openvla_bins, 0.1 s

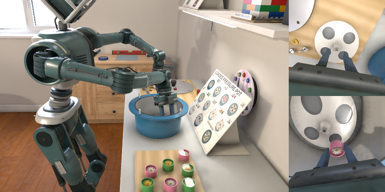R 116 108 1182, 13 98 18, 85 -20 49, 45. L 83 -45 1498, -2 92 40, 8 40 -92, 42. Base. Camera 635, 1 -92 -39

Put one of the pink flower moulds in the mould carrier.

128 129 128 128 128 128 98 128 128 128 128 128 128 97 128 128 128
